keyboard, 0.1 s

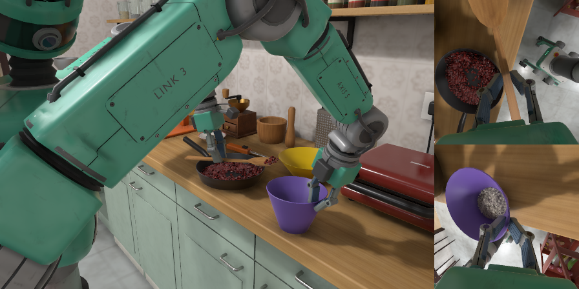R 210 373 644, -19 94 29, 50 34 -80, 6. L 0 346 853, 23 97 -10, -41 1 -91, 16. Base. Camera 469, -1 34 94, 100 2 0

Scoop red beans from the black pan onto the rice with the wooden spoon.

R> x6 L> d6 s16 e1 x16
